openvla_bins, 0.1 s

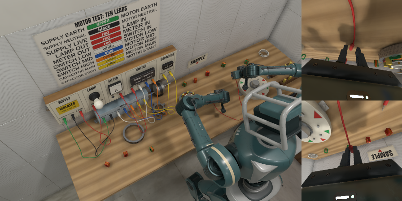R 523 -157 1485, -12 0 99, -97 22 -12, 11. L 401 -23 1536, -4 -2 100, -100 6 -4, 26. Base. Camera 1288, -1 -56 -83

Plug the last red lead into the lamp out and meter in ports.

128 128 128 128 128 128 0 128 127 130 128 128 128 59 128 128 128
